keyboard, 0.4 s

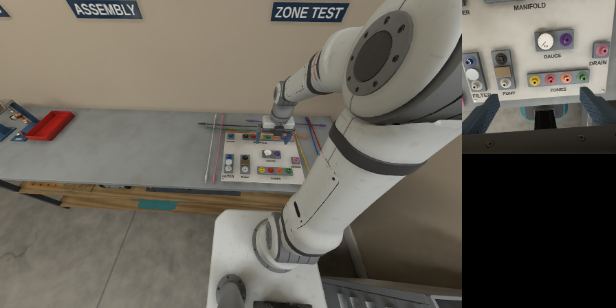R 174 504 426, 0 100 0, 100 0 -5, 110. Base. Head 3 55. Camera 713, 0 82 58, 100 0 0

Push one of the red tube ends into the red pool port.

> f34
